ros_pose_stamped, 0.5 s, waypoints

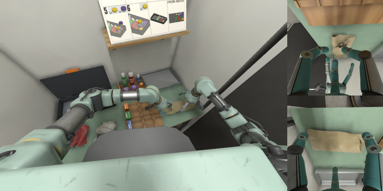R 447 -354 887, 11 3 -99, 25 97 6, 142, tips 0 -82 147, 71 41 147, -71 41 147. L 409 -188 905, 7 -50 -87, 80 54 -25, 40, tips 0 28 147, 24 -14 147, -24 -14 147. Base. Head -5 55. Camera 98 -9 1531, 57 -5 -82, -9 -100 0
right_pose: {position: {x: 0.4466, y: -0.3542, z: 0.8873}, orientation: {x: 0.128, y: 0.990, z: 0.021, w: 0.051}}
right_gripper: {position: 0.1421}
right_thumb: {thumb_x: 0.0000, thumb_y: -0.0824, thumb_z: 0.1465}
right_index: {index_x: 0.0715, index_y: 0.0412, index_z: 0.1467}
right_middle: {middle_x: -0.0712, middle_y: 0.0413, middle_z: 0.1469}
left_pose: {position: {x: 0.4090, y: -0.1880, z: 0.9052}, orientation: {x: 0.426, y: 0.867, z: -0.215, w: 0.145}}
left_gripper: {position: 0.0396}
left_thumb: {thumb_x: 0.0000, thumb_y: 0.0283, thumb_z: 0.1470}
left_index: {index_x: 0.0241, index_y: -0.0139, index_z: 0.1468}
left_middle: {middle_x: -0.0238, middle_y: -0.0136, middle_z: 0.1466}
base: {forward: 0.0000, left: 0.0000, turn_left: 0.000}
head: {pan: -0.087, tilt: 0.959}

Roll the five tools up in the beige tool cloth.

right_pose: {position: {x: 0.4455, y: -0.3441, z: 0.8753}, orientation: {x: 0.149, y: 0.988, z: 0.010, w: 0.029}}
right_thumb: {thumb_x: 0.0000, thumb_y: -0.0821, thumb_z: 0.1470}
right_index: {index_x: 0.0713, index_y: 0.0412, index_z: 0.1468}
right_middle: {middle_x: -0.0710, middle_y: 0.0413, middle_z: 0.1470}
left_pose: {position: {x: 0.4094, y: -0.1889, z: 0.9049}, orientation: {x: 0.426, y: 0.867, z: -0.215, w: 0.145}}
left_gripper: {position: 0.0398}
left_index: {index_x: 0.0241, index_y: -0.0140, index_z: 0.1467}
left_middle: {middle_x: -0.0239, middle_y: -0.0137, middle_z: 0.1465}
base: {forward: 0.0001, left: 0.0001, turn_left: 0.001}
